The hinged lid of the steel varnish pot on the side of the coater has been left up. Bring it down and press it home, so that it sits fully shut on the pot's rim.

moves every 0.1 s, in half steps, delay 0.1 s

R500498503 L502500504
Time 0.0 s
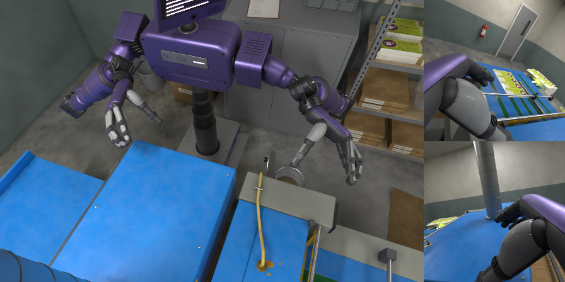C554 R414715428557557440453463420168t526482716i537682718m507683719r478684713l451681680e294759517 L587718373467547418408504540168t526518716i537318718m507317719r478316713l451319680e653767500

Li499500500m500503500
Li496500500m500534497r500518502l500504502
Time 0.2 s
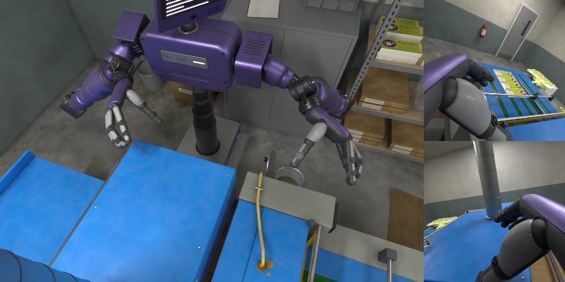C554 R414715428557557441453463420168t526482716i537682718m507683719r478684713l451681680e294759517 L587718373466547418408504540168t526518716i537318718m507318719r478316713l451319680e653767500

Li493500499m501576474r501572489l503539511
Li492500499m503591433r503601448l510592492
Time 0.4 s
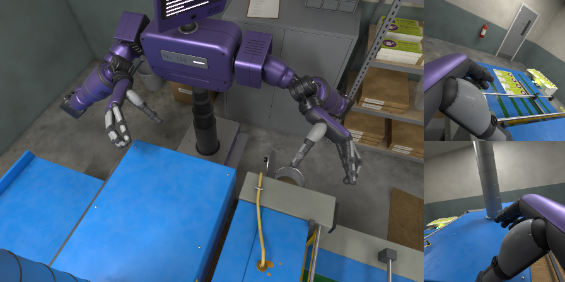C554 R414715428557557441453463420168t526482716i537682718m507683719r478684713l451681680e294759517 L587718373466547418408504540152t526519716i532318718m507363711r478351713l452334687e653767500

Lm503561428r504580408l513602442
Li497500500m503523453r504534429l508559422
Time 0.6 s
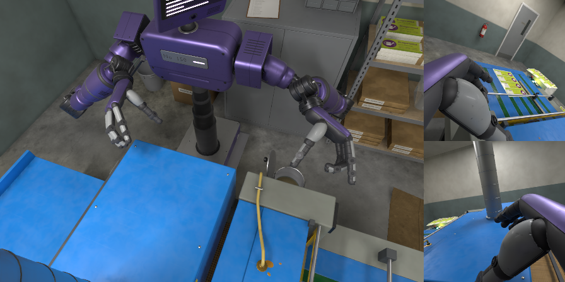C554 R414715428557557441453463420168t526482716i537682718m507683719r478684713l451681680e294759517 L587718373466547418408504540124t526519716i528318717m510419654r481426653l461420664e653768500

Li499500500m501505483r501505469l502513443
Lm500501490l500499481
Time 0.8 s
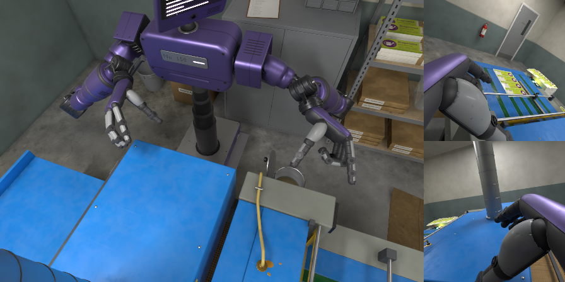C554 R414715428557557441453463420168t526482716i537682718m507683719r478684713l451681680e294759517 L587718373466547418408504540122t526519716i527318717m511424638r483431623l463434613e653767500

Lm500500492r500500496l501500496
R502496504 L508496503r500500496l501500497e489504475
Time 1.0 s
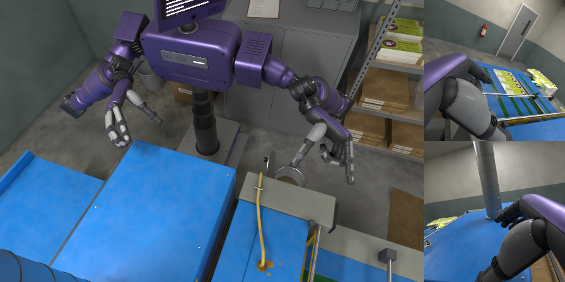C554 R414715428557557441453463420168t526482716i537682718m507683719r478684713l451681680e294759517 L587718373467547418408504540120t526519716i527321719m511424632r483431622l463434609e653767500

R502490504e507520507 L512538504511498495500r500500496e450560457
R503482502e517524507 L508590506521500491500r500500497l501499498e406608446
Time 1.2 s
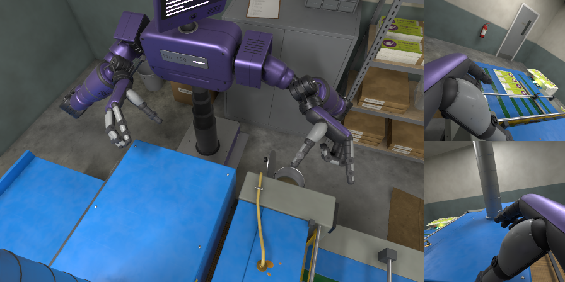C554 R414714429557557440453463420168t526482716i537682718m507683719r478684713l451681680e295759516 L589721374468550420408504539120t526519716i527322719m511424630r483431618l463433607e648774496

R504476501e519518508 L493552503513502495500r500499498l500499498e388600433
R502468501e516508512 L487430498489502505500r500499498e404536407
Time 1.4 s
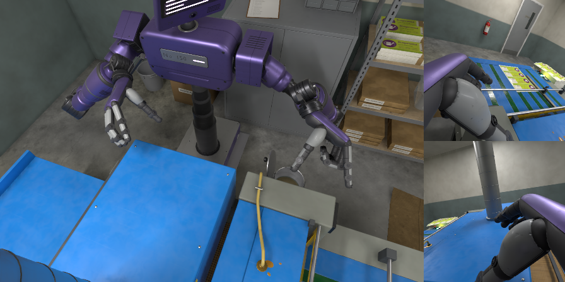C554 R414712428557557441453463420168t526481716i537682718m507683719r478684713l451681680e297760516 L589729374469555423409504540120t526519716i527322719m511424630r483431617l463433606e636788491

R499460504e515498513 L490356503479500509500l500499499e437470402
R497454508e515494513 L497382508e463448427
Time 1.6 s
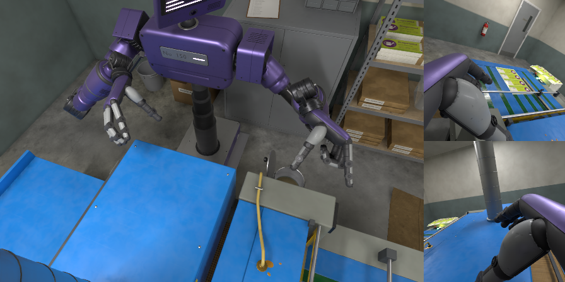C554 R414707428557557441453463420168t526481716i537682718m507683719r478684713l451681680e300758516 L587713373467548419409504540120t526519716i527322719m511424630r483430616l463432605e628786481

R502452504e516490512 L505432503e473456461
R507448500e518484506 L506448499e473466476
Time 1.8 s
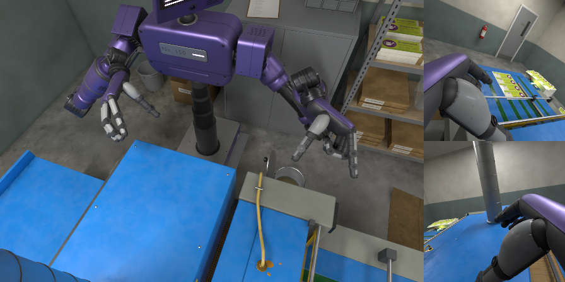C554 R413702429557557441453463420168t526481716i537682718m507683719r478684713l451681680e302756516 L587705373467548418408504540120t526519716i527322719m511424630r483430616l463432604e626780476

R503446502e515480506 L502448501e475468480
R501452506e509482511 L499452504497500500500e479468488
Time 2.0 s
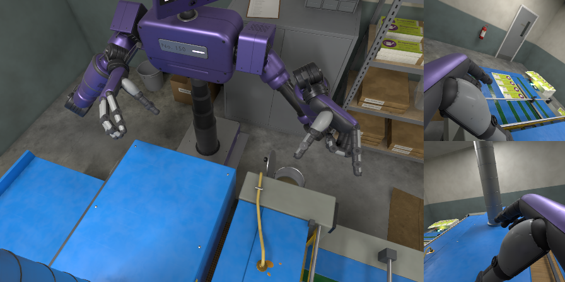C554 R414696428557557441454463420168t526481716i537682718m507683719r478684713l451681680e304752515 L587699373466547419409504540120t526519716i527322719m511424630r483430616l463432604e623776474

R502454504e508484513 L501456506e481468489
R504458501e507486515 L503460502e483468490
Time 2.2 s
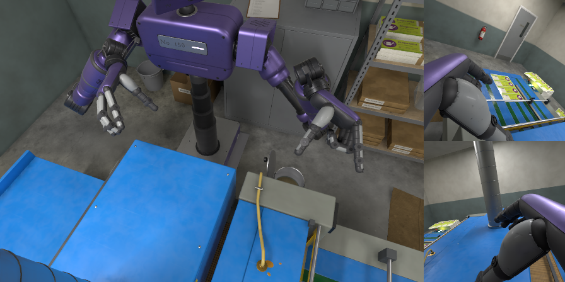C554 R414692429557557441454463420168t526481716i537682718m507683719r478684713l451681680e305749515 L587694373467547418408504540120t526519716i527322719m511424630r483430616l463432604e621773474

R502458501e507484515 L502458501e483466490
R500458503e507482515 L500456503e481466489
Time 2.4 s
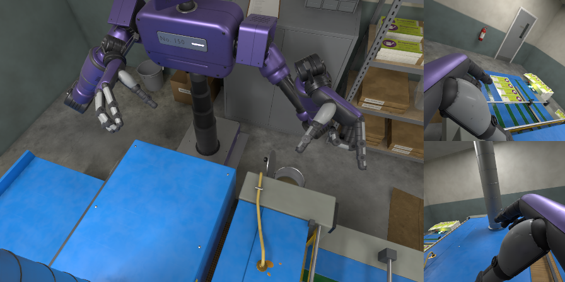C554 R414687428557557441454463420168t526481716i537682718m507683719r478684713l451681680e307746515 L587690373467547418408504540120t526519716i527322719m511424630r483430616l463432604e619769473

R501454506e506480512 L501454506e482462487
R502458504e505482513 L502458504e484464488
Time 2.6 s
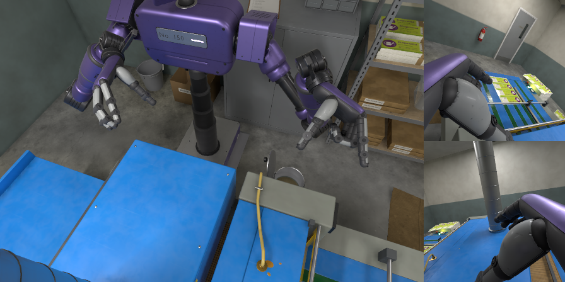C554 R414682428557557441453463420168t526481716i537682718m507683719r478684713l451681680e308742515 L587685373467547418408504540120t526519716i527322719m511424630r483430616l463432604e617765472

R503460502e505482513 L502462501e484466491
R502458501e506480512 L500458503e484466488
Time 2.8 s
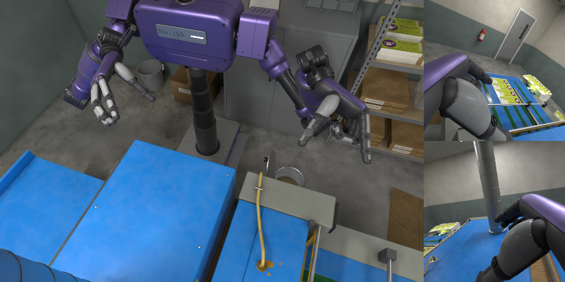C554 R414678428557557441453463420168t526481716i537682718m507683719r478684713l451681680e309739515 L587681373467547418408504540120t526519716i527322719m511424630r483430616l463432604e616762471

R502456504e506480512 L502456504e482464487
R502458504e505480513 L502458504e483464490
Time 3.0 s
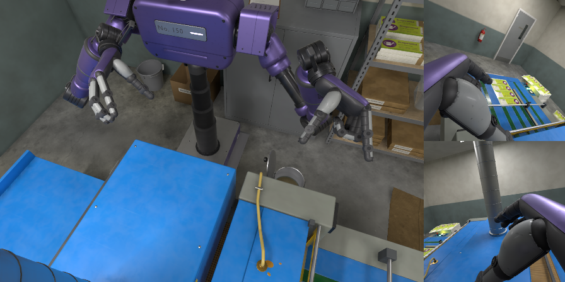C554 R414674428557557441453463420168t526481716i537682718m507683719r478684713l451681680e310735515 L587676373467547418408504540120t526519716i527322719m511424630r483430616l463432604e614758470

R502460504e505482513 L502460504e483466493
R503460502e505482513 L502460504e483466493
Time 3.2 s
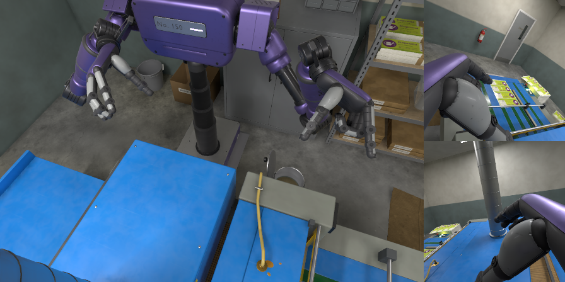C554 R414669428557557441453463420168t526481716i537682718m507683719r478684713l451681680e311732516 L587672373467547418408504540120t526519716i527322719m511424630r483430616l463432604e613754470

R503456502e506478512 L500456503e483464490
R502456504e506478512 L502456501e483462490
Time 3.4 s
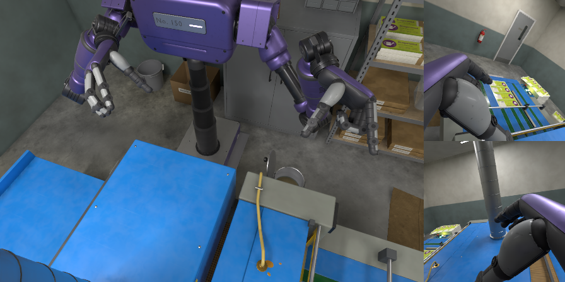C554 R414665428557557441453463420168t526481716i537682718m507683719r478684713l451681680e312728516 L587668373466547418408504540120t526519716i527322719m511424630r483430616l463432604e611750469

R502454504e505478511 L503456502e482462487
R500458503e505480511 L502458504e483466490
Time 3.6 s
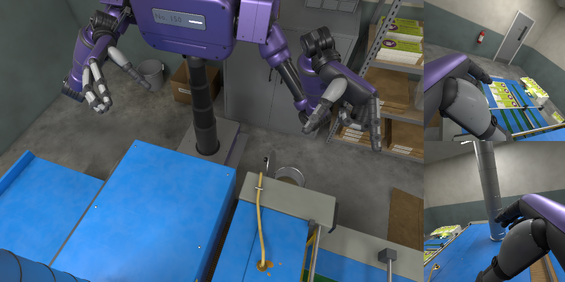C554 R414660428557557441453463420168t526481716i537682718m507683719r478684713l451681680e314725515 L587663373467547418408504540120t526519716i527322719m511424630r483430616l463432604e609746468

R502460501e504482512 L502460504e481466492
R503460502e505482513 L500460503e481466492
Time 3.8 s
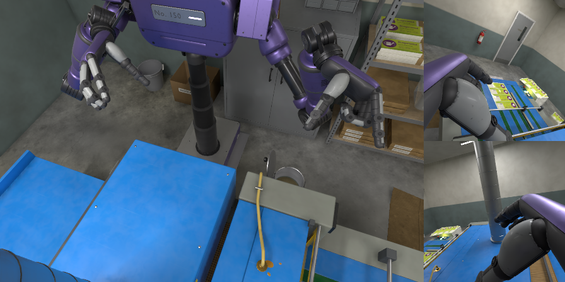C554 R414656428557557441453463420168t526481716i537682718m507683719r478684713l451681680e315721515 L587659373467547418408504540120t526519716i527322719m511424630r483430616l463432604e608742467

R502456504e506480512 L500456503e481464489
R502456504e507478510 L502456504e481464489
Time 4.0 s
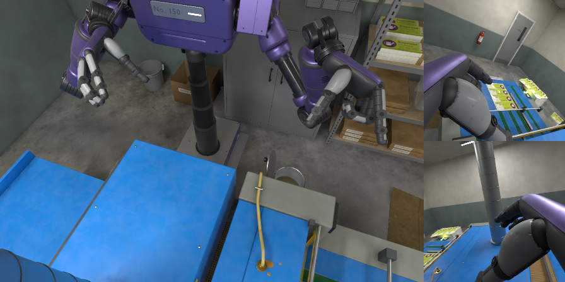C554 R414652428557557441453463420168t526481716i537682718m507683719r478684713l451681680e316718515 L587654373467547418408504540120t526519716i527322719m511424630r483430616l463432604e606738466

R502458504e507478510 L502458504e480466491
R502460504e506480512 L502460504e479468492
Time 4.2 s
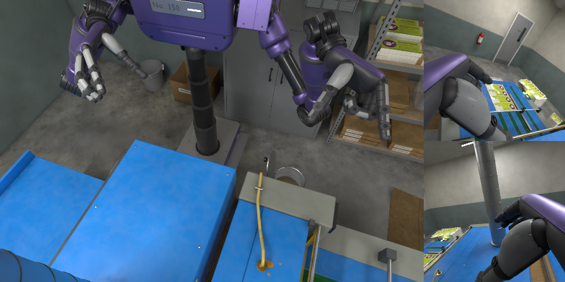C554 R414647428557557441453463420168t526481716i537682718m507683719r478684713l451681680e317714515 L587650373467547418408504540120t526519716i527322719m511424630r483430616l463432604e604734465

R502458504e506480512 L502460504e477466491
R502458504e507480510 L502458504e477466491
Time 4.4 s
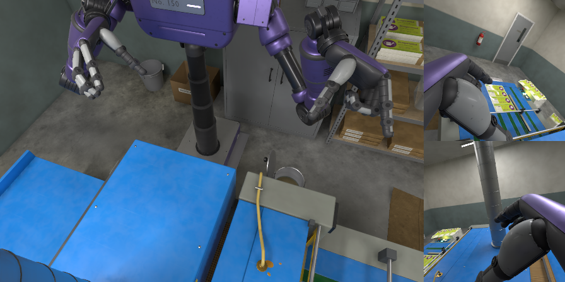C554 R414643428557557441453463420168t526481716i537682718m507683719r478684713l451681680e318711515 L587646373467547418408504540120t526519716i527322719m511424630r483430616l463432604e602730465

R502460504e506482512 L502458504e477466491
R503458502e510482510 L503458502e475466487
